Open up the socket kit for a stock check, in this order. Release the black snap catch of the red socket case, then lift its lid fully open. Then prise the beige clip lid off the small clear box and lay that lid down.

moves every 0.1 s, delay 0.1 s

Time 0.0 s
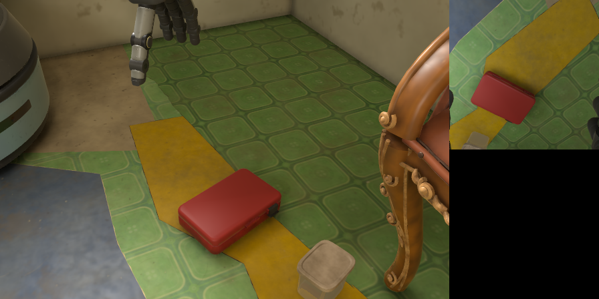C539 R470596441500600500535500594152t500408676i530590678m500590678r470590678e416425450

hold
Ri500503499r500503499
Ri500513494r500513494
Ri500520490r500520490
Ri500528483r500528483
R500500500i500521485r500521485
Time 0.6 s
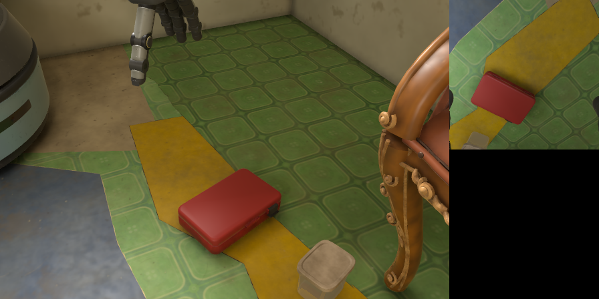C539 R470596441500600500535500594152t500407676i530611668m500590678r470611668e416426450

Ri500511491r500511491
Ri500505496r500505496
hold
hold
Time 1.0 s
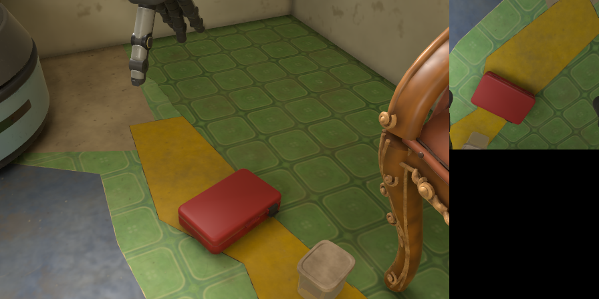C539 R470596441500600500535500594152t500407676i530619662m500590678r470619662e416426450

Ri500505496r500505496
Re498500491
Re496501484
Re496501482
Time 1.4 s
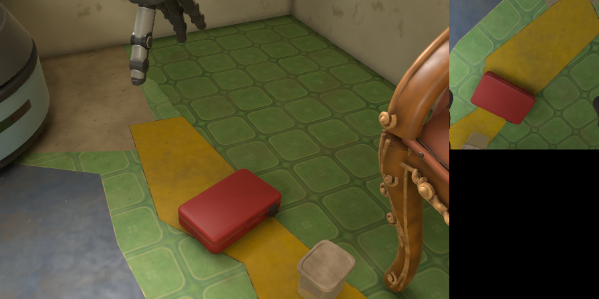C539 R470596441500600500535500594152t500407676i530624658m500590678r470624658e416426449

Re496502484
Rt500502500m500499500e497502486
R503502499499500498500t500505500m500495500
R506505496498500496500t500508500m500492500
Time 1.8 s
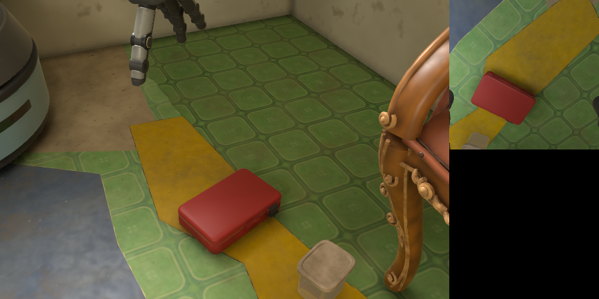C539 R470597441500600500535500594152t500409676i530625657m500589678r470625657e414426442

R511511493497501492500t500510500m500490500
R516516488496501489500t500510499m500490499
R519519487497501486500t500509499m500490499
R521520486498501485500t500507500m500490500
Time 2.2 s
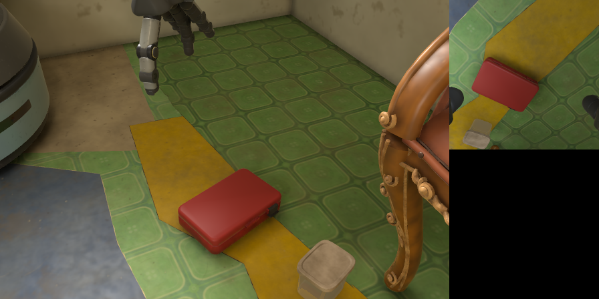C539 R476601437512599495536500593132t500421676i530625657m500576678r470625657e417428445

R521521484499501483500t500506500m500490500
R523521484501500483500t500506500m500489500
R522522484503499483500t500507500m500489500
R521521483505499483500t500508500m500489500e507528468
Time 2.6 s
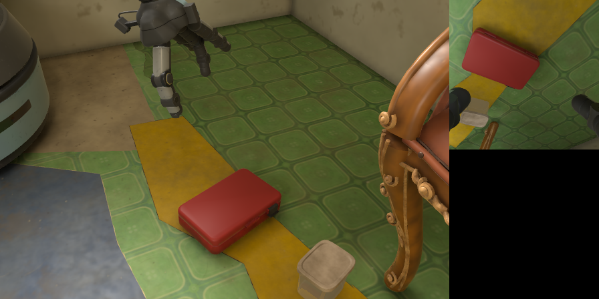C539 R485610431533594495536492593112t500428676i530625657m500563678r470625657e422436445

R521521484507498483500t500508499m500489500e503531456
R522521484509498484500t500509500m500488500e497536443
R522522483511498485500t500509500m500488495e493541438
R522522483512497485500t500509500m500488490e491544441
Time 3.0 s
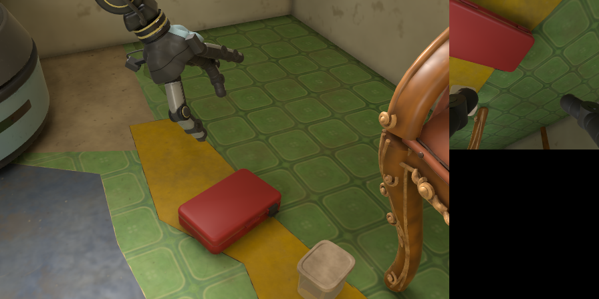C539 R495619425553585505531475592089t500437676i530625657m500549678r470625657e424448428

R522521483513496486500t500509500m500489486e489547445
R522520484515495487500t500509500m500496493e489549451
R521519484515495490500t500509498m500497492e493548463
R520519485515494492500t500510493m500498495e495546472
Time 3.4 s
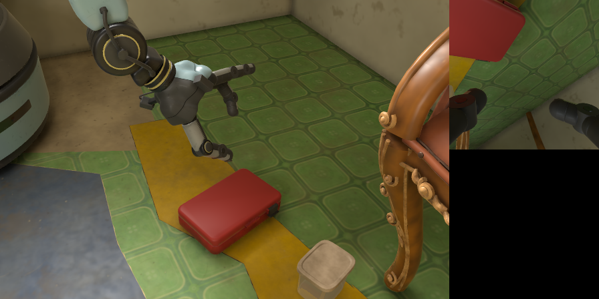C539 R504627419566572523519454587067t500447676i530625657m500537665r470625657e420466407

R521519485514494495500t500511488e498546480
R521521483513495500500t500511485
R523520483510495504500t500509493i500499501m500495498r500499501
R524520484507496508500t500509502i500496504m500486495r500495504
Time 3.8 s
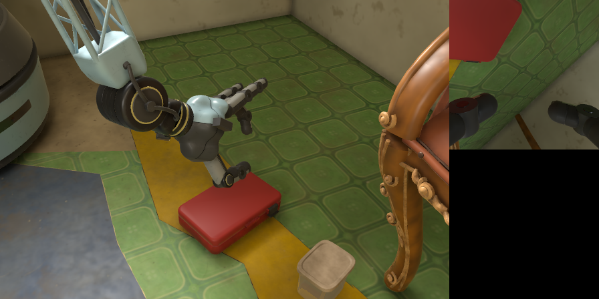C539 R512635413566563541511438577050t500462663i530625657m500535660r470625657e419484398

R525520484504497509500t500497501i500500499m500501500r500500499
R525520484503497510500t500499495i500501499m500504501r500501499
R523522485502498510500t500497495i500504497m500508503
R520521487501499508500t500499497
